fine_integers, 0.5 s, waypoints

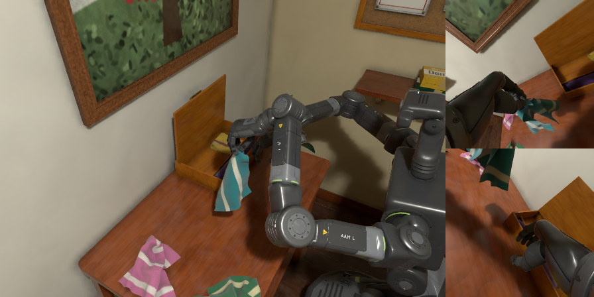R 558 -70 131, 7 5 -100, 81 58 9, 34, tips 15 22 124, 21 71 125, 4 71 125, -13 72 122, -28 74 109. L 568 162 352, 17 2 -99, -98 -14 -17, 0, tips 15 -39 125, 22 -52 126, 4 -52 126, -13 -47 121, -28 -49 109. Camera 237 894 982, 37 -69 -62, -88 -47 0
55823,-6958,13097,14209,27536,1171,3358,1492,2245,12427,2101,7085,12490,376,7120,12535,-1276,7181,12182,-2775,7359,10943,56819,16160,35169,-22755,19713,-1680,0,1494,-3886,12527,2215,-5213,12620,403,-5183,12594,-1269,-4706,12122,-2760,-4870,10937

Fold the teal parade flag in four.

55831,-6980,13102,14212,27535,1177,3330,1508,2232,12428,2098,7089,12487,381,7062,12530,-1273,7185,12179,-2766,7309,10938,56888,16050,35215,-22752,19714,-1680,0,1705,-6371,11446,1935,-3528,11893,460,-4417,12202,-1267,-4734,12118,-2753,-4866,10937
